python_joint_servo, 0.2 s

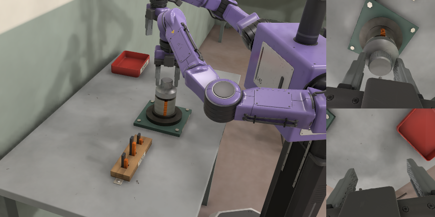R joints 147 89 54 109 -28 -141 50, 403 -448 208, 0 0 -100, 44 -90 -1, 94. L joints 83 -14 110 71 -51 -138 -147, 415 -165 155, 0 0 -100, 98 -21 0, 53. Torso joints 725. Base. Camera 674 861 722, -20 -82 -54, -98 19 7
right.servo_j([2.564, 1.559, 0.938, 1.911, -0.481, -2.456, 0.867])
right.gripper.move(0.094)
left.servo_j([1.455, -0.245, 1.912, 1.247, -0.889, -2.406, -2.574])
left.gripper.move(0.053)
torso.move(0.725)
base.move(0.000, 0.000, 0.000)

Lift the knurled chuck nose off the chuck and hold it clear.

left.servo_j([1.452, -0.247, 1.916, 1.247, -0.889, -2.413, -2.603])
